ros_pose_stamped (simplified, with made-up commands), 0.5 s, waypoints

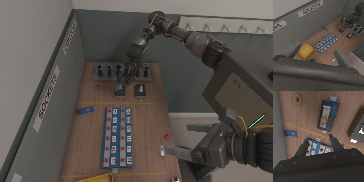R 462 -490 117, 32 -9 -94, -94 -13 -31, 66. L 472 62 515, 47 -63 -63, -88 -40 -26, 110. Base. Camera 689 191 935, -29 -58 -76, -93 36 7
right_pose: {position: {x: 0.4616, y: -0.4896, z: 0.1166}, orientation: {x: -0.735, y: 0.657, z: -0.151, w: 0.075}}
right_gripper: {position: 0.0664}
left_pose: {position: {x: 0.4725, y: 0.0624, z: 0.5148}, orientation: {x: 0.726, y: -0.535, z: 0.414, w: 0.126}}
left_gripper: {position: 0.1100}
base: {forward: 0.0000, left: 0.0000, turn_left: 0.000}

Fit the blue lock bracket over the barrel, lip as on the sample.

right_pose: {position: {x: 0.6067, y: -0.4798, z: 0.0896}, orientation: {x: -0.320, y: 0.927, z: -0.086, w: 0.173}}
left_pose: {position: {x: 0.4720, y: 0.0622, z: 0.5154}, orientation: {x: 0.725, y: -0.535, z: 0.414, w: 0.126}}
base: {forward: 0.0001, left: 0.0000, turn_left: 0.000}
